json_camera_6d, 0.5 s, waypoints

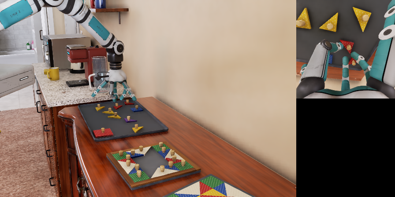R -157 -3 1593, 1 96 27, 36 -26 90, 31, tips 0 -23 147, 113 -37 129, 14 19 146, -14 19 147, -113 -36 129. Camera 499, -1 -96 -28
{"arm": {"position": [-0.157, -0.003, 1.593], "rotation": [-0.934, -0.090, 0.347, 0.358, -0.256, 0.898], "gripper": 0.031, "thumb": [0.000, -0.023, 0.147], "index": [0.113, -0.037, 0.129], "middle": [0.014, 0.019, 0.146], "ring": [-0.014, 0.019, 0.147], "little": [-0.113, -0.036, 0.129]}}

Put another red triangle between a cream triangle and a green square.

{"arm": {"position": [-0.159, 0.004, 1.606], "rotation": [-0.934, -0.090, 0.345, 0.356, -0.260, 0.897], "gripper": 0.032, "thumb": [0.000, -0.023, 0.147], "index": [0.112, -0.037, 0.129], "middle": [0.014, 0.019, 0.147], "ring": [-0.014, 0.020, 0.147], "little": [-0.112, -0.036, 0.130]}}
